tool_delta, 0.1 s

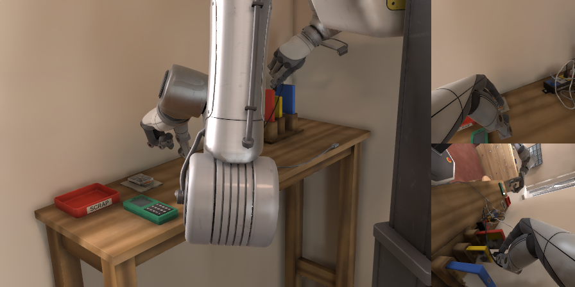R 161 294 1414, -45 81 38, -66 -2 -75, 0, tips 17 42 133, 18 61 135, 7 49 68, -11 46 60. L -96 343 997, 15 91 38, 72 16 -68, 10, tips 17 -32 122, 18 -70 124, 7 -47 80, -11 -43 71. Base. Camera 449, -1 31 95, 100 4 0

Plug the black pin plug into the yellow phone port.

R503501504t504533484i507465480m500500500r500500500 L500500500500500500499t500501500i500500500m500500500r500500500 B500500500
